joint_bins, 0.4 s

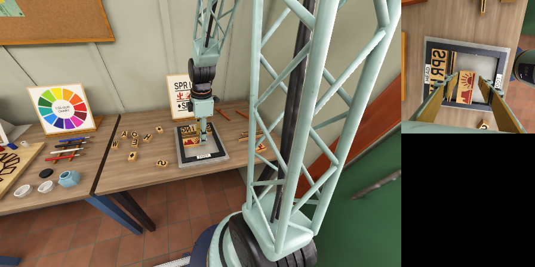R joints 11 15 134 0 31 -84, 511 -91 77, 0 0 -100, -96 29 0, 68. Torso joints 10. Base. Head -29 43. Camera 52 170 584, 64 -36 -68, -49 -87 0

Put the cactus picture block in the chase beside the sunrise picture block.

161 120 138 128 126 88 98 128 128 128 128 128 128
